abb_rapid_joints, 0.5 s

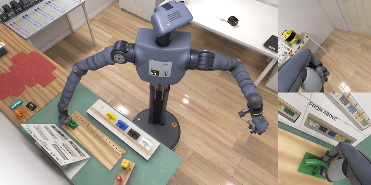R joints 3 62 -42 46 -92 27 -167, 294 -658 32, -25 23 -94, 69 -64 -34, 3, tips 15 35 124, 24 52 126, 6 53 125, -10 40 65, -21 39 59. L joints -44 42 52 125 40 -75 36, 302 565 343, 1 0 -100, -75 -67 0, 0, tips 21 -44 80, 18 -47 124, 6 -44 74, -10 -40 66, -22 -38 60. Torso joints 941. Base. Camera 836 36 1444, -53 -12 -84, -17 98 -3
T_ROB_R: MoveAbsJ [3.2,61.8,-42.3,45.8,-92.1,26.9,-166.6], vmax, fine, tool0;
T_ROB_R: g_MoveTo 2.6;
T_ROB_R: Set_thumb [15.0,34.9,124.4];
T_ROB_R: Set_index [23.8,52.2,125.6];
T_ROB_R: Set_middle [6.4,52.9,125.1];
T_ROB_R: Set_ring [-10.0,40.2,65.3];
T_ROB_R: Set_little [-21.1,39.3,59.4];
T_ROB_L: MoveAbsJ [-44.2,42.0,52.5,124.8,40.0,-74.7,35.6], vmax, fine, tool0;
T_ROB_L: g_MoveTo 0.0;
T_ROB_L: Set_thumb [20.8,-44.1,80.3];
T_ROB_L: Set_index [17.6,-46.8,124.2];
T_ROB_L: Set_middle [6.1,-43.6,74.5];
T_ROB_L: Set_ring [-9.5,-40.4,66.3];
T_ROB_L: Set_little [-22.4,-38.5,59.8];
Set_torso [940.9];
Set_base [0.0,0.0,0.0];

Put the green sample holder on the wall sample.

T_ROB_R: MoveAbsJ [1.5,65.4,-43.0,50.9,-93.2,26.8,-161.9], vmax, fine, tool0;
T_ROB_R: g_MoveTo 0.5;
T_ROB_R: Set_thumb [16.0,48.9,119.4];
T_ROB_R: Set_index [22.0,44.6,122.3];
T_ROB_R: Set_middle [5.6,47.2,121.7];
T_ROB_R: Set_ring [-9.9,40.1,59.5];
T_ROB_R: Set_little [-20.2,39.3,55.2];
T_ROB_L: Set_thumb [21.6,-44.4,80.4];
T_ROB_L: Set_index [16.9,-48.6,125.2];
T_ROB_L: Set_middle [6.0,-43.2,74.0];
T_ROB_L: Set_ring [-9.7,-39.8,66.7];
T_ROB_L: Set_little [-22.5,-38.9,60.3];
Set_base [0.3,0.0,0.0];
